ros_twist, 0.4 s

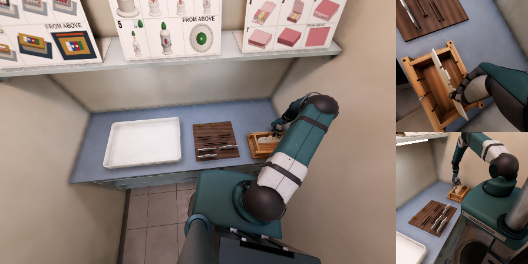R 528 -269 128, -55 -32 -77, 59 50 -63, 0, tips 25 32 126, 20 45 118, 5 36 71. Base. Camera 4 185 964, 47 9 -88, 18 -98 0

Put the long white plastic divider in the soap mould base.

twist: {linear: {x: -0.032, y: -0.006, z: 0.000}, angular: {x: 0.00, y: 0.00, z: 0.00}}
gripper: {position: 0.000}
thumb: {thumb_x: 0.000, thumb_y: 0.000, thumb_z: 0.000}
index: {index_x: 0.000, index_y: 0.000, index_z: 0.000}
middle: {middle_x: 0.000, middle_y: 0.000, middle_z: 0.000}
cmd_vel: {linear: {x: 0.000, y: 0.000}, angular: {z: 0.000}}
